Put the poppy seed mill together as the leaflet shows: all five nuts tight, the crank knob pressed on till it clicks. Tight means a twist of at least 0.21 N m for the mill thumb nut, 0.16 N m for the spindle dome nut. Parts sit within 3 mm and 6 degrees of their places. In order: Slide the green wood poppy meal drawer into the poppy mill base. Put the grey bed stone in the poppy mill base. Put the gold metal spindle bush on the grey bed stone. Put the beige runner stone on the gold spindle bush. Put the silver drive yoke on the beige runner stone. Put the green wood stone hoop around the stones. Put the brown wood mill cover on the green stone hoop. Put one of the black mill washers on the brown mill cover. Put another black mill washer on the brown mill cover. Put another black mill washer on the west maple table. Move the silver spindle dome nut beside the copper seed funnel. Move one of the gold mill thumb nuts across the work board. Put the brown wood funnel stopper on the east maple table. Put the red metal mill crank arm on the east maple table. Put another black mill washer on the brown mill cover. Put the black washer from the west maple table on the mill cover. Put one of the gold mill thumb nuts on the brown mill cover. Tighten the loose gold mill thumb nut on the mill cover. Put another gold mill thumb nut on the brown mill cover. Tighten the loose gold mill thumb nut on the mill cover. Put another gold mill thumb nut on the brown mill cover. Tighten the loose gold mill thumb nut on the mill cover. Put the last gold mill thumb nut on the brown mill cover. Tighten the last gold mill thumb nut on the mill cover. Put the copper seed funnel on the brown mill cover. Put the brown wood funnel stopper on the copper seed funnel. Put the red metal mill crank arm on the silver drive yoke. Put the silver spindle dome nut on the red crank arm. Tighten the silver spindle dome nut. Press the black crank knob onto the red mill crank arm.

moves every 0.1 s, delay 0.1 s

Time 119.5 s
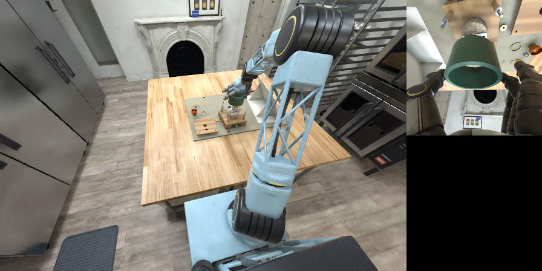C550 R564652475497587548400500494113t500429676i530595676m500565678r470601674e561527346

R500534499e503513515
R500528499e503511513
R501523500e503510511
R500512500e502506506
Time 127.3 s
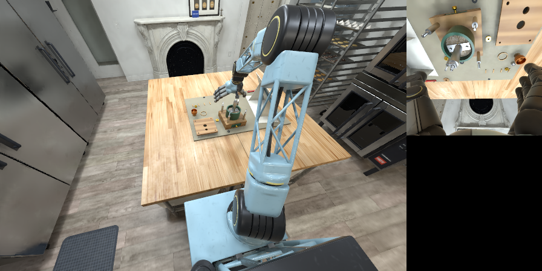C550 R547653468496593536401500489152t500388663i530610665m500610665r470610665e553526346

R450515483487496498500
R449515483488496498500
R449516483488496498500
R450517483488496498500
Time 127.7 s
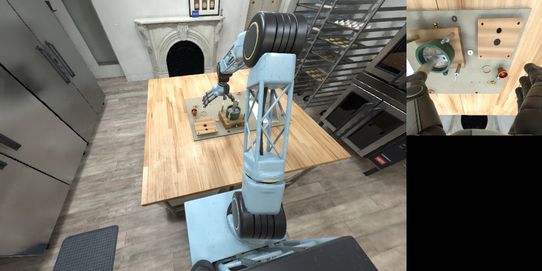C550 R525659461497598519401500483152t500388663i530610665m500609665r470610665e542530351

R451519484488496498500
R458527486489497499500
R469538490492498499500
R483548495495499499500e484525522
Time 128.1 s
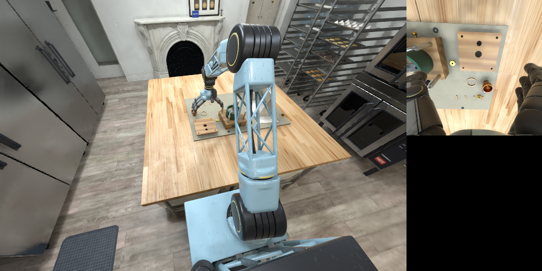C550 R507669454499600503402500479152t500388663i530610665m500609665r470610665e533536358

R493553498
R498554499
R501552499
R501544499
